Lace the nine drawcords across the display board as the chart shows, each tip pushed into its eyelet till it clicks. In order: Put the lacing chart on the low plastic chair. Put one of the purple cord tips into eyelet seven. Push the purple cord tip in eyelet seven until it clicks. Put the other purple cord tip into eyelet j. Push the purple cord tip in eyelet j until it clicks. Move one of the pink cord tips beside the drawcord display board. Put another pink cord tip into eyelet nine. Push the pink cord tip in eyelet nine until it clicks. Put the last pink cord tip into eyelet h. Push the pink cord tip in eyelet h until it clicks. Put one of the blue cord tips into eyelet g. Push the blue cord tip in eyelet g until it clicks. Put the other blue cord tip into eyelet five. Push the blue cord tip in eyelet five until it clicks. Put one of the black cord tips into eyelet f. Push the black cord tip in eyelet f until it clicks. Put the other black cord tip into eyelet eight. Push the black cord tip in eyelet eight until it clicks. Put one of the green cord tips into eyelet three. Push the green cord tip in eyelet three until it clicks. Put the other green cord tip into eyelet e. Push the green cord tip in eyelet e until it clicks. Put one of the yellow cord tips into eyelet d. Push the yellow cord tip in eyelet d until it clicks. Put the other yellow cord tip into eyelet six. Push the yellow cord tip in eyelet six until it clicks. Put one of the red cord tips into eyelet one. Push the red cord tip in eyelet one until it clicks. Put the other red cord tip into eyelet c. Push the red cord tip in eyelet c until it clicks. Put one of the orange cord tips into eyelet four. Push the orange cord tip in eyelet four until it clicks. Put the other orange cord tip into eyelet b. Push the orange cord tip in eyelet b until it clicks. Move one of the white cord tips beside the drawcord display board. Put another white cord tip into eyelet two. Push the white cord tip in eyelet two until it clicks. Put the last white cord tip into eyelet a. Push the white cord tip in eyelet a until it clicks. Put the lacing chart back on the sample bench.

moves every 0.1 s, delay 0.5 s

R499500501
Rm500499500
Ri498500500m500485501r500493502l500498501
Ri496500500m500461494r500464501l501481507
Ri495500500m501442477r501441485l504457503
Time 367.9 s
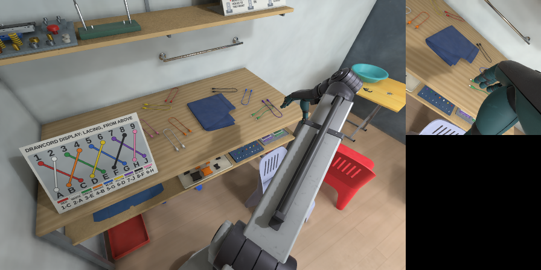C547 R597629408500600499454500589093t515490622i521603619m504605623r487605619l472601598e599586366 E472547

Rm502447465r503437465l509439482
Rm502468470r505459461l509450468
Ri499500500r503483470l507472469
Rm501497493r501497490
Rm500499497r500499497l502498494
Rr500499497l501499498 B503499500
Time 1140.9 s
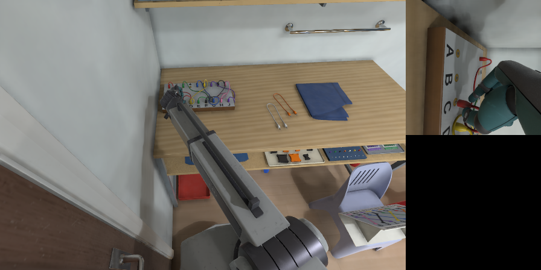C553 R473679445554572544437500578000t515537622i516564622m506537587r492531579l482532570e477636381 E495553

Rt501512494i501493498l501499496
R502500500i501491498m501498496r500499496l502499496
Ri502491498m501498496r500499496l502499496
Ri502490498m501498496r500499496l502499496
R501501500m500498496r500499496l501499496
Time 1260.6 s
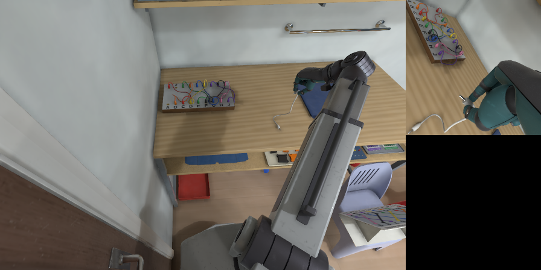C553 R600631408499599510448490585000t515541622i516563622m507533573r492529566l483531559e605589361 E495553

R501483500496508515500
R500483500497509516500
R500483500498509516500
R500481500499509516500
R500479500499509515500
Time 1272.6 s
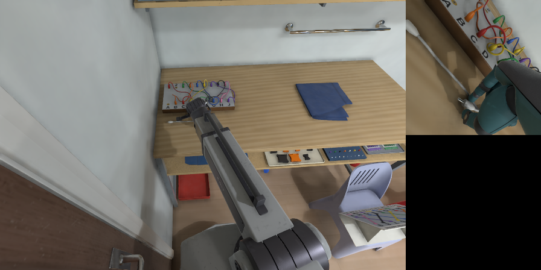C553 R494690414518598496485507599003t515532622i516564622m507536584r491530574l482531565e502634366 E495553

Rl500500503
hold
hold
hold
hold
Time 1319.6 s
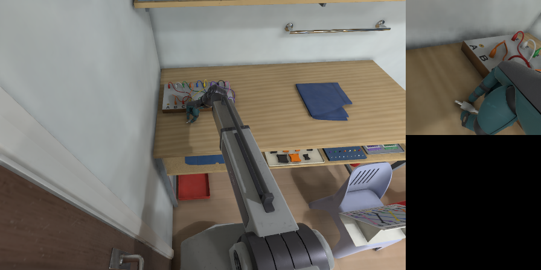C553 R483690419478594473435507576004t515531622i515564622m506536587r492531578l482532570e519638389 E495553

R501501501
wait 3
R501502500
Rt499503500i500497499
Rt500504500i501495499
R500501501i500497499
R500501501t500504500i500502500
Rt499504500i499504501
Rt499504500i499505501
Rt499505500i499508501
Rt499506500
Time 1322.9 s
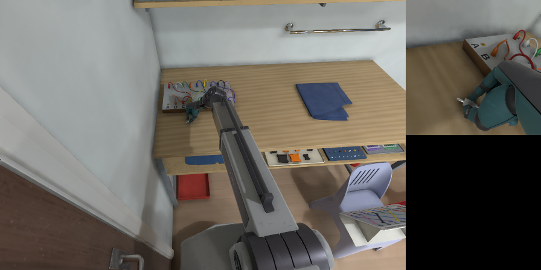C553 R483690419478594473435507576000t516541622i515564623m507535581r492530571l483531563e519638389 E495553

R501487500
R500478500500501500500
R500470500
R500462500
R500455500500501500500
R500452499499502500500
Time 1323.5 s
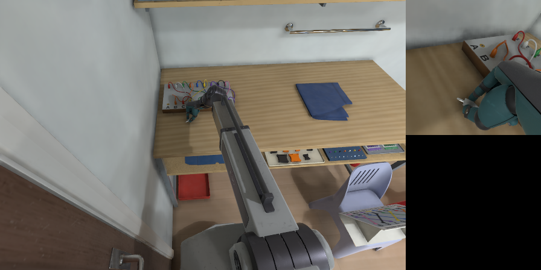C553 R483688419478594473435507576000t516541622i515564623m507535581r492530571l483531563e519636389 E495553

R500451499499503500500
R499451500500503500500t500507497i501495499m500499497
R498451499500505500500r500500498
R496457497499509501500t500508497i501494499m500499496r500500497l500500499
R494465496499513501500i501493499m500499496r500499496
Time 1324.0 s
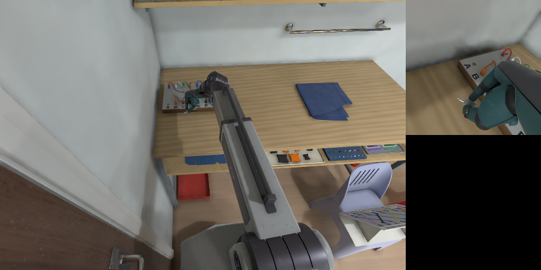C553 R482666418478594474437507578000t516541622i515564623m507535581r492530571l483531563e518618388 E495553

R494485496500515500500m500499496r500499496l501500498
R495506496500516500500m500499496r500500496
R498527496500516501500m500499496l501500499
R501542496500514500500t499506498i500496499m500499498
R503548497500510500500t499505498i500497499m500499501r499500500l500500502
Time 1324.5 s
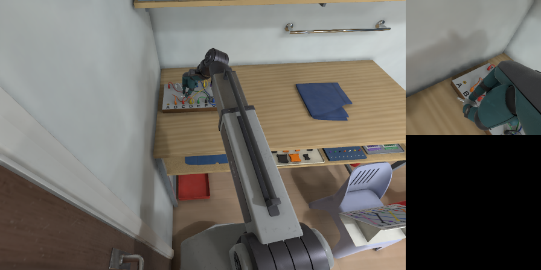C553 R480641417474594477450507586000t516542622i516565623m507534578r492530569l483531562e516597383 E495553

R504549498500507500500t500506498r499500501
R505550497500506500500t501507497i501495499
R504549497501505500500t501508497i501494499r500500499
R500545497501505500500t500509497i501493499m500500499r500500498l501500500
R497541498500504499500t500508497m500500498r500500497l501500499
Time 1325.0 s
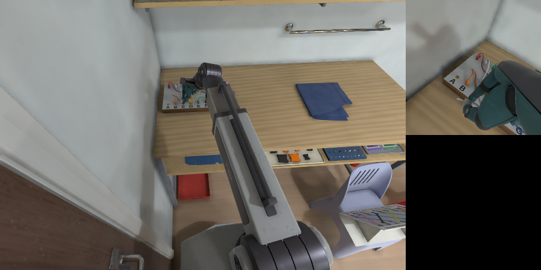C553 R479657415469594484474507596000t516541622i515564622m506533575r492529567l483531559e512610373 E495553

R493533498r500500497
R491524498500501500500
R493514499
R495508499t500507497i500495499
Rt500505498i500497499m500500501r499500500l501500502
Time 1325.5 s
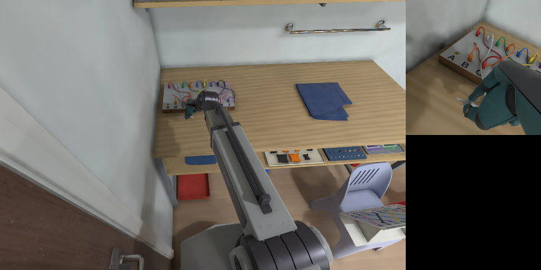C553 R479683414467594488483507598000t516542622i516564622m506533575r492529567l483531560e511631369 E495553

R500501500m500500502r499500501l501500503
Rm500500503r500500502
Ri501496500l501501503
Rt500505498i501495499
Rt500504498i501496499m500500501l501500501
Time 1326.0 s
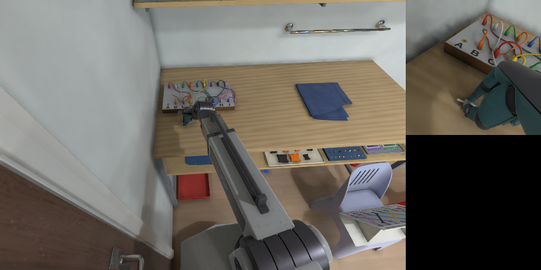C553 R476690413467594488484507598000t516543621i516563622m506533574r492529566l483531559e507638368 E495553

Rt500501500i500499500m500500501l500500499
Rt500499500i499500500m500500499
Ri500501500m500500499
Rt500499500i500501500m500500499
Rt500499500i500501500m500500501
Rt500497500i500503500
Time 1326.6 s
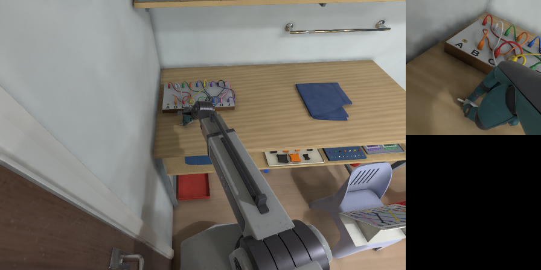C553 R476690413467594488484507598000t516542621i516564622m506533576r492529569l483531562e507638368 E495553

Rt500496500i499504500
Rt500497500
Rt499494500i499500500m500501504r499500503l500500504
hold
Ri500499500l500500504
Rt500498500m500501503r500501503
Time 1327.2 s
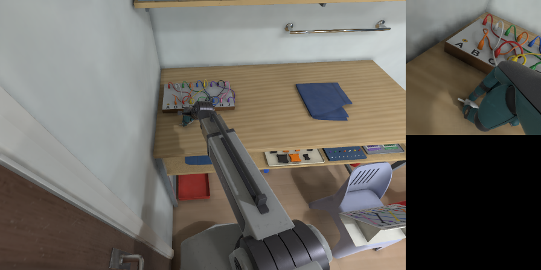C553 R476690413467594488484507598000t516539622i516567623m506534576r492529569l482531561e507638368 E495553

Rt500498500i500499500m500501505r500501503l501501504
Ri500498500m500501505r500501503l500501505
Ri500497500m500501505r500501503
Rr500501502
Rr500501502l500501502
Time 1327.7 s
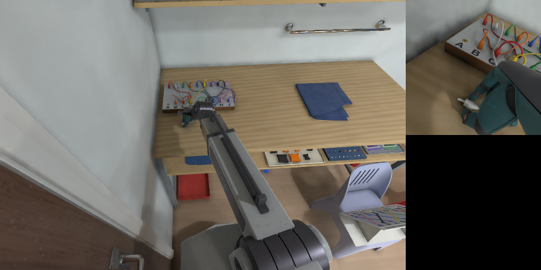C553 R476690413467594488484507598003t516533622i515567623m506535581r492530573l482531565e507638368 E495553

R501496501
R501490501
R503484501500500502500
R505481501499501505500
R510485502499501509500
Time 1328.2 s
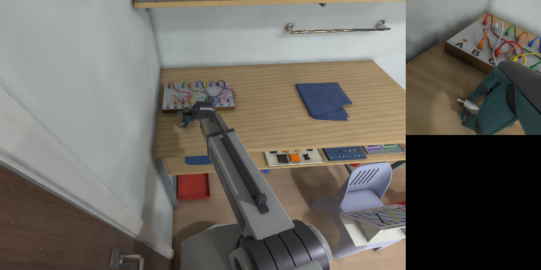C553 R476690413467594488484507598004t515531622i515565623m506536586r492531577l482532569e507638368 E495553

R514491503499501512500
R515496503499501514500
R516500503499500515500
R516502503499500514500
R515504504498501513500
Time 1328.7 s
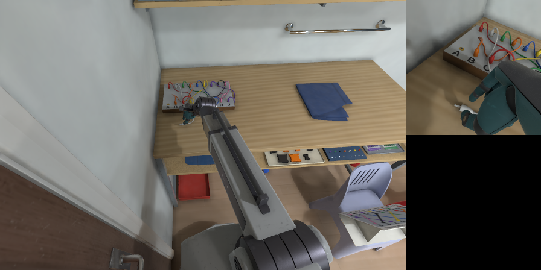C553 R477683413460591488484506599004t515531622i515564623m506536586r492532578l482532570e512633368 E495553

R513504503498501512500
R510504502499500510500
R507502502500500507500
R505502502500501504500
hold
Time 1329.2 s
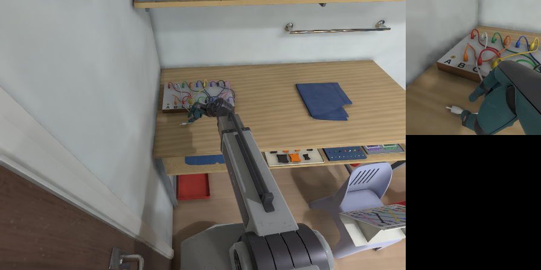C553 R484682414438577486484505599004t515531622i515564623m506536586r492532578l482532570e526639370 E495553

hold
hold
R495503500500499500500
R488506499500498501500
R482509498499497501500
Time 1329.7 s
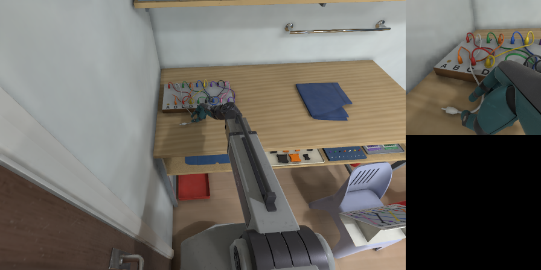C553 R487683415430570487484503599004t515531622i515564623m506536586r492532578l482532570e532643370 E495553

R479511498499497500500
R482513499500498500500
R488513499500499500500
R493509499
R497505500
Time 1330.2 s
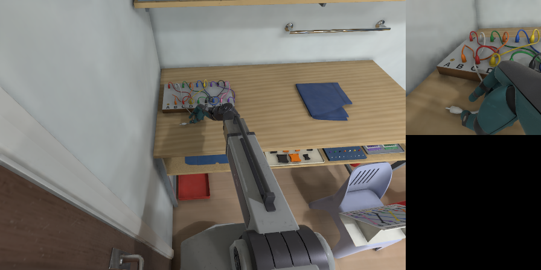C553 R482685414429569484482504598004t515531622i515564623m506536586r492532578l482532570e528646371 E495553

R499503500
hold
hold
Rt499500500
hold
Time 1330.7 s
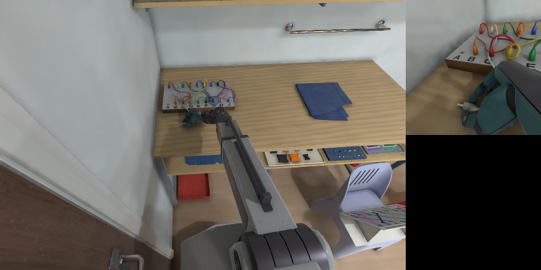C553 R476691413430569483480504598004t515531622i515564623m506536586r492532578l482532570e523650372 E495553

R501501501
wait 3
Ri500498500
Rt499504500i501495499
hold
hold
R501502501t499504500i499503501
Rt499504500i499504501
R500501501t498504500
Rt498505500i500499500
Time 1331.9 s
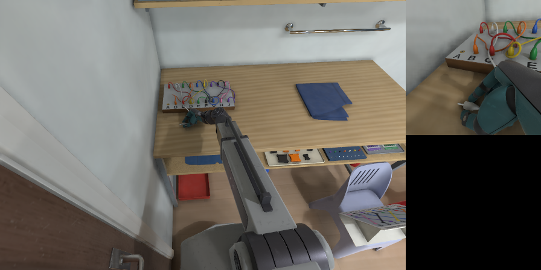C553 R476691413430569483480504598000t516533622i516560622m506536586r492532578l482532570e523650372 E495553

R500501501t498505499i501496499
Rt498506499
Rt498503499i500498500
Rt499508497i501494499m500499498r500499497l501500498
Rt499509496i501493498m500498496r500499496l502499496
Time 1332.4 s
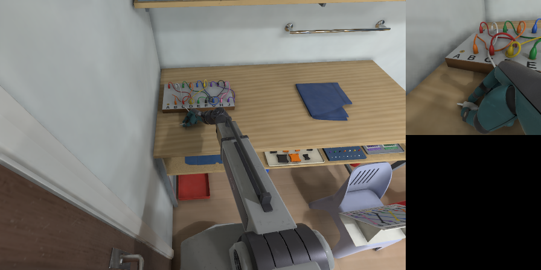C553 R475689412430569483481504598000t517536623i516562622m506536586r492532578l482532570e522649370 E495553

Rr500499496
Ri501492498m500498496r500499496l502499496
Rm500498496r500499496l501499496
Rm500498496r500499496
Rm500499496r500499496l501500497
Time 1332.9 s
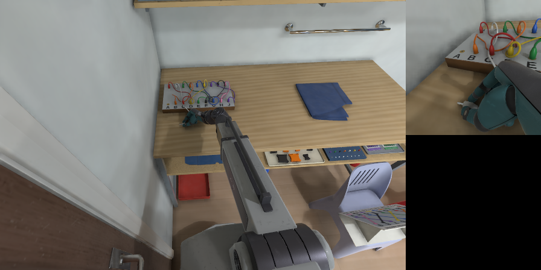C553 R476691413430569483480504598000t517538622i516561622m506535585r492531576l482532568e523650372 E495553

Rm500499496r500499496l501500497
hold
Rm500499496r500499496l500500498
R501499501
hold
R500498500i501494499m500501498r500500498
R500497500t500505499i501496499m500501500r500501499l501501502
R501496500m500501502r500501500l501501503
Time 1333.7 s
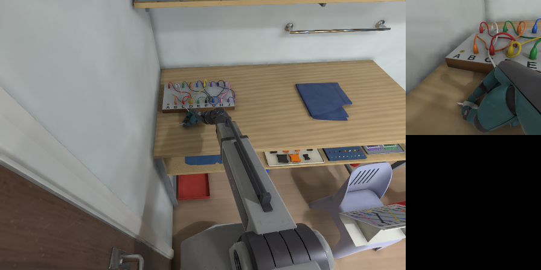C553 R476691413430569483480504598000t517538622i516560622m506532577r492529569l484530560e523651372 E495553

R501491501r499501501l500501504
R500485501m500501503r499500501
R498477502501501500500
R497469503501503501500
R494460506502506501500
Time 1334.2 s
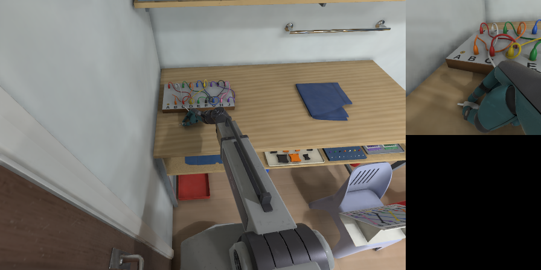C553 R476690413430569483480504598000t516538622i516561622m506533574r492529567l483531559e523649372 E495553

R490454508503508501500t502506498i500496499m500500501l501500502
R487451508503509501500
R486451510504511501500
R483455512505514501500t501507498i501495499
R480463514505516500500t501508497i501494499m500500499l501500500
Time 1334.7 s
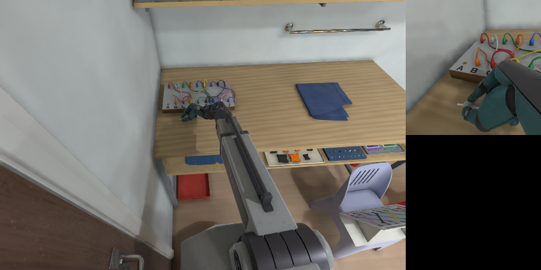C553 R475678414429569486483503599000t516538622i517561622m506534577r492529570l483531562e521637370 E495553

R478484515506517500500i501493499m500500498r500500497
R478507516506517500500t501509496i501492498m500499497l501500499
R479528515506516499500m500499497r500500496l501500498
R481542514506515499500m500499497
R483547511505513499500r500500496
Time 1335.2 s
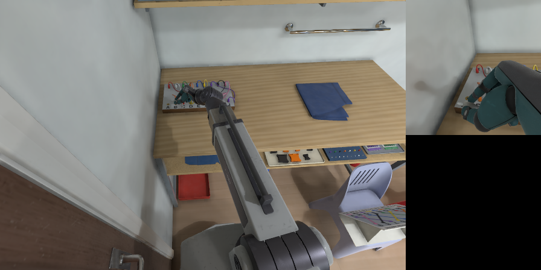C553 R467652421428570507505495600000t517538622i516561622m506534578r492529570l483531563e509619365 E495553

R486546509503510499500
R491539507502507499500
R495531504501505499500
R499523502t500507498i500494499
R501515501500501500500t500505499i500496499m500500501r500500499l501500502
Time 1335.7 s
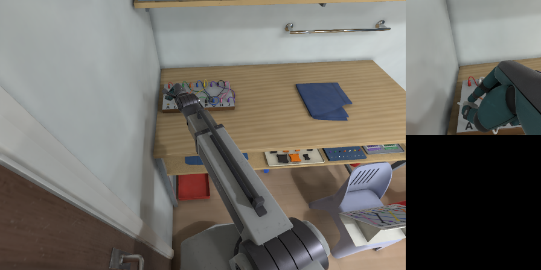C553 R455662429436568534533485593000t517539622i516561622m506533574r492529568l483531560e490634364 E495553

R501507501i500495499m500501503r500500501l500500503
hold
Rm500501503r499500502l500501503
hold
hold
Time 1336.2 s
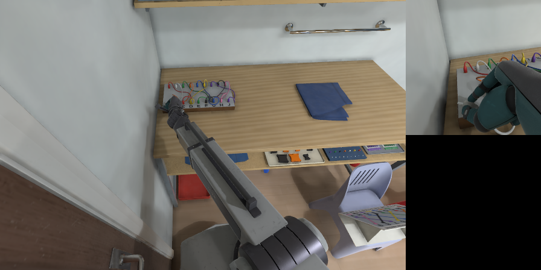C553 R452679432440568543542481589000t517539622i516561622m506532574r492529567l483531559e484647364 E495553

R503504502500501500500
R503508504
R503509504
R502507502
R501505501
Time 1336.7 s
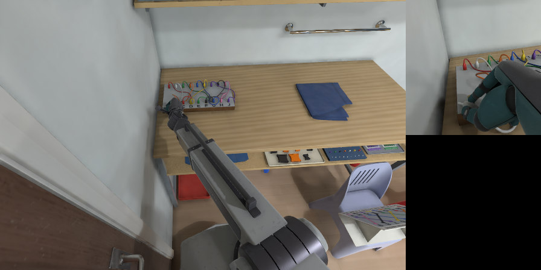C553 R452681432440568543542481589000t517538623i516561622m506533577r492529570l482531562e484648364 E495553

R501506502
Rt499505498i500496499m500500501l501500502
Rr500501500
Rm500500502
Rt498505498
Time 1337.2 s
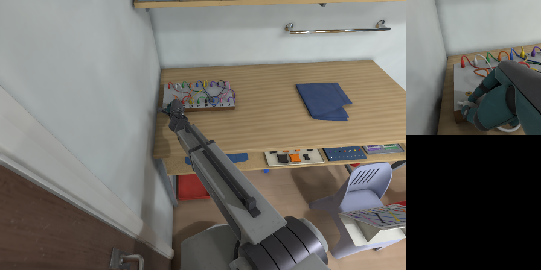C553 R452684433441568544543481588000t518539623i516561622m506534577r491529570l482531562e484651365 E495553

Rt498506498i501493499
R501502501t498511496i502488497m500500498r500499498l501500500
R501501501t498513495i502486497m500499496r500499496l501500497
R500499501m500499496l501500496
R500496501m500499496r500499496
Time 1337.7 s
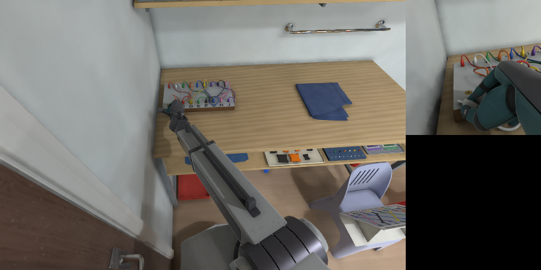C553 R452683433441568544544481588000t519539622i516562622m506533579r492530571l483531563e483650364 E495553

R501491501t499512495i502490497m500499496r500500496l501500497
R501486501499500499500t499509497i501494499r500500496
R501482502498498498500t500507497i501495499m500500499r500501498l501500501
R501481502497495496500m500501502r500501500l501500503
R501482504497492494500t500508497m500501503r499500501
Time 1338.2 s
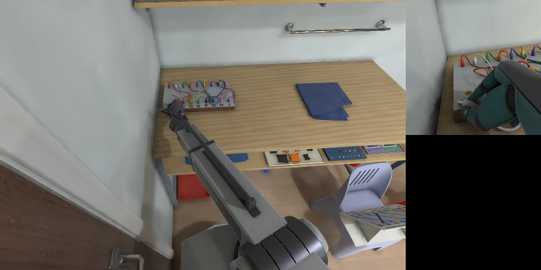C553 R452684434441568543543481588000t517538622i516560622m506533575r492529568l483531560e484651366 E495553

R501486504496490492500r499500501l500500503
R501489505495489491500
R501491505496489490500m500500501
R500493504496489490500t501508497
R500493504496488490500l501500502
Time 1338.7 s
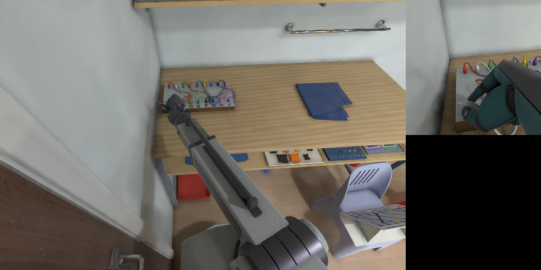C553 R453675434443573537536482592000t516538622i516561622m507533574r492530567l483531559e486641368 E495553

R500495504497488490500
R500495504498488490500
R500496504498488490500
R500496504499488490500
R500496504499488489500
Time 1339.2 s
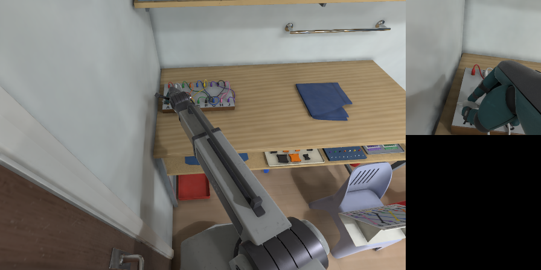C553 R452671435452585519512486598000t516538622i516561622m507533576r492529568l482531561e487631376 E495553

R500497504499488489500
R499497504500488490500
R500497503501488490500
R500497503501488489500
R500497503502488489500
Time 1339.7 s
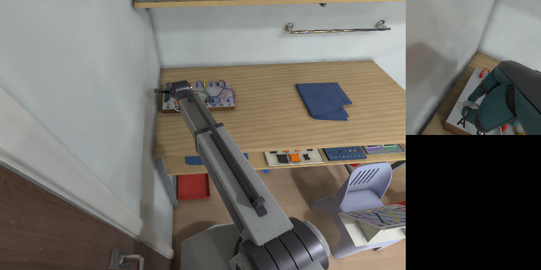C553 R452669437467594507487489598000t517538622i516561622m507533576r492529569l482530561e486624384 E495553

R499497503503488490500
R499497503503488490500
R499497503503488490500
R500498502504487490500
R500498502505487490500
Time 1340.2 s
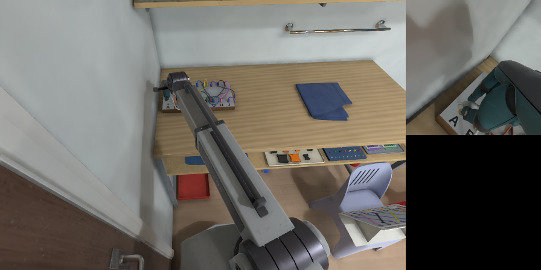C553 R452668438486599503462492592000t517538622i516561622m507533576r492529569l482530561e484620390 E495553

R500498502505487490500
R500498502505487490500
R500498502506487491500
R500498502507487491500
R500498502508487492500
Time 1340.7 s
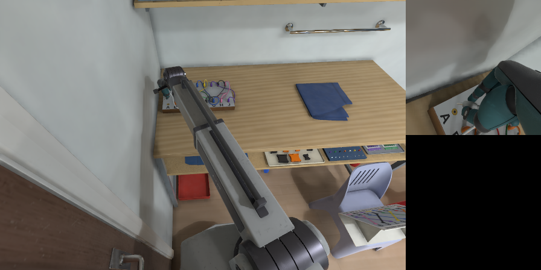C553 R452667439504599509440495580000t517538622i516561622m507533576r492529569l482530561e481617392 E495553

R500499501508487492500
R501499501508486492500t501509497r500500499
R501499501508486493500
R501500501509487493500
R501501502509487494500t501508497i500495499l501501501
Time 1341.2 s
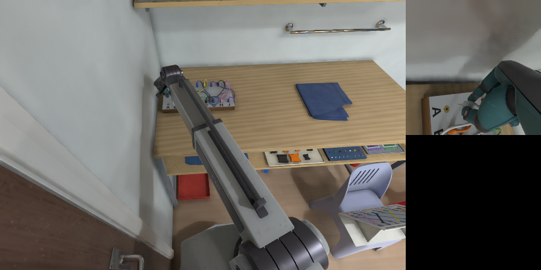C553 R452665441518595524421499562000t517538622i516561622m507533576r492529569l482530561e479616392 E495553

R501502502509486494500
R502504501510486495500t501509497i500494499
R502506501510487496500t501510496i501493498m500500499r500500498l501500500
R502509501509487496500t501511496i501492498m500500498r500500497l501500499
R502513502509488497500t501507498i501494499
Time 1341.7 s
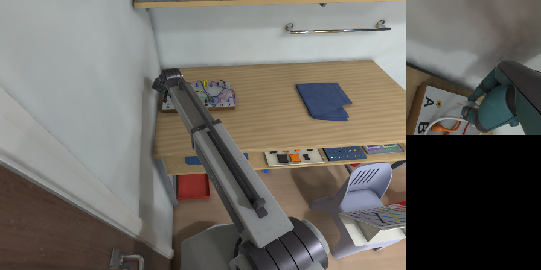C553 R452665442521586547407503537000t517538622i516561622m507533576r492529569l483531561e479618389 E495553

R502518502507491498500m501500500r500500498l501500500
R501522501504494499500m500500501r500500499l501500502
R501519500m500500502
R501512500r499500500
R501506500500500500500
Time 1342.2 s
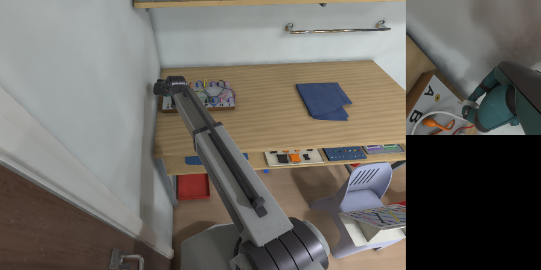C553 R452669443515575564401506516000t517539622i516562622m507533574r492529568l483531560e483625387 E495553

hold
hold
hold
R501500500500500503500
R501502499500500505500
